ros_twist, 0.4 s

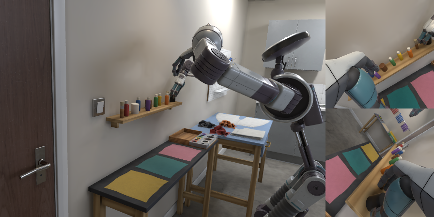R 801 -174 1183, 33 5 -94, -15 99 0, 60, tips 21 18 153, 30 98 154, 6 98 154. L 576 173 1367, 0 0 -100, -100 0 0, 119, tips 21 14 152, 30 -130 154, 6 -130 154. Base. Camera 51 1520 1437, 44 -88 -19, -89 -46 6

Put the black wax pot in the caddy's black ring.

right_twist: {linear: {x: 0.009, y: -0.003, z: 0.001}, angular: {x: 0.01, y: -0.04, z: 0.08}}
right_gripper: {position: 0.060}
right_thumb: {thumb_x: 0.000, thumb_y: 0.000, thumb_z: 0.000}
right_index: {index_x: 0.000, index_y: 0.000, index_z: 0.000}
right_middle: {middle_x: 0.000, middle_y: 0.000, middle_z: 0.000}
left_twist: {linear: {x: 0.000, y: 0.000, z: 0.000}, angular: {x: 0.00, y: 0.00, z: 0.00}}
left_gripper: {position: 0.119}
left_thumb: {thumb_x: 0.000, thumb_y: 0.000, thumb_z: 0.000}
left_index: {index_x: 0.000, index_y: 0.000, index_z: 0.000}
left_middle: {middle_x: 0.000, middle_y: 0.000, middle_z: 0.000}
cmd_vel: {linear: {x: 0.000, y: 0.000}, angular: {z: 0.000}}
